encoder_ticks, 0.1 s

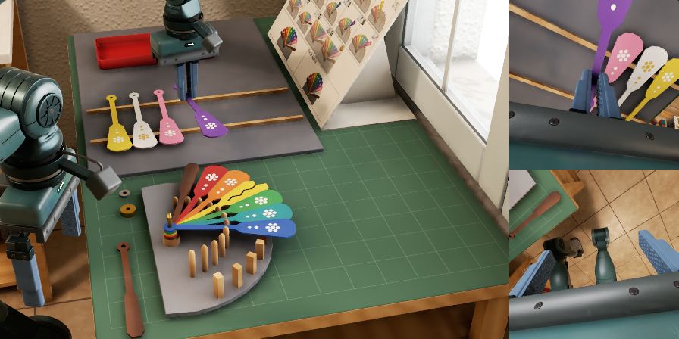R joints 108 45 -88 115 -72 98 -109, 385 -158 196, 0 0 -100, 0 -100 0, 110. L joints 96 81 -95 103 91 -91 -33, 403 435 84, -1 0 -100, -83 -56 1, 9. Torso joints 243. Base. Camera 715 -800 808, -12 81 -58, 99 15 0
3278,2557,1048,3351,1229,3162,812,110,3135,2967,972,3224,3086,1013,1671,9,243,0,0,2048

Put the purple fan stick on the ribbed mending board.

3278,2557,1048,3351,1229,3162,811,110,3118,3019,980,3178,3069,1016,1488,0,243,0,0,2048
